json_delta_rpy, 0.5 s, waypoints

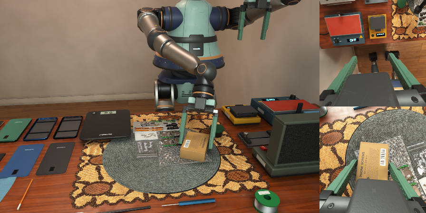R 706 -149 780, 51 -24 -82, -43 -90 -1, 80. L 442 120 1057, 0 0 -100, 0 -100 0, 80. Camera 1332 -350 1186, -91 13 -40, 14 99 1

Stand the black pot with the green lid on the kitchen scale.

{"right": {"position": {"x": -1.6, "y": 1.4, "z": 27.7}, "rotation": {"roll": 0.5, "pitch": 0.1, "yaw": 0.0}}, "left": {"position": {"x": 0.0, "y": 0.1, "z": 0.3}}}
